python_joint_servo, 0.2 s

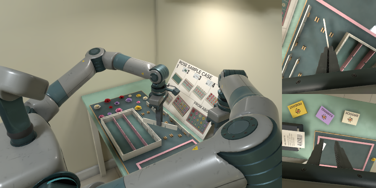R joints 131 36 -126 92 -58 81 -39, 627 -256 173, 0 0 -100, -99 13 0, 34. L joints 109 23 -100 96 -74 85 10, 606 70 93, 1 0 -100, -87 -49 -1, 2. Torso joints 529. Base. Camera 76 -582 727, 48 73 -49, 82 -57 -5
right.servo_j([2.283, 0.620, -2.193, 1.604, -1.013, 1.412, -0.679])
right.gripper.move(0.034)
left.servo_j([1.900, 0.401, -1.751, 1.670, -1.286, 1.491, 0.177])
left.gripper.move(0.002)
torso.move(0.529)
base.move(0.000, 0.000, 0.000)

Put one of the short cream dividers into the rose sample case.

left.servo_j([1.928, 0.428, -1.765, 1.777, -1.267, 1.468, 0.452])
left.gripper.move(0.000)
